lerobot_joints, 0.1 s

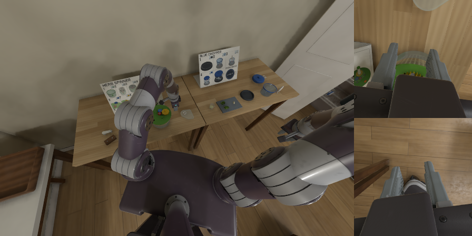R joints 46 9 17 115 -1 18 0, 337 -477 315, 23 -25 -94, -72 -70 1, 34. L joints -7 40 29 79 0 22 -58, 525 133 142, 15 -2 -99, -89 -44 -13, 44. Torso joints 891. Base. Camera 8 12 871, 50 10 -86, 20 -98 0
{"right_j1.pos": 46.1, "right_j2.pos": 9.4, "right_j3.pos": 17.1, "right_j4.pos": 115.3, "right_j5.pos": -0.5, "right_j6.pos": 18.3, "right_j7.pos": 0.0, "right_grip.pos": 36, "left_j1.pos": -6.7, "left_j2.pos": 40.4, "left_j3.pos": 29.4, "left_j4.pos": 79.2, "left_j5.pos": 0.1, "left_j6.pos": 22.1, "left_j7.pos": -57.6, "left_grip.pos": 46, "t1.pos": 891.4, "forward.pos": 0.0, "left.pos": 0.0, "turn_left.pos": 0.0}

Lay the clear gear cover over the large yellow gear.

{"right_j1.pos": 46.2, "right_j2.pos": 9.4, "right_j3.pos": 17.1, "right_j4.pos": 115.3, "right_j5.pos": -0.4, "right_j6.pos": 18.3, "right_j7.pos": -0.3, "right_grip.pos": 36, "left_j1.pos": -11.0, "left_j2.pos": 51.4, "left_j3.pos": 24.9, "left_j4.pos": 68.5, "left_j5.pos": -0.1, "left_j6.pos": 29.0, "left_j7.pos": -57.6, "left_grip.pos": 46, "t1.pos": 891.4, "forward.pos": 0.0, "left.pos": 0.0, "turn_left.pos": 0.0}
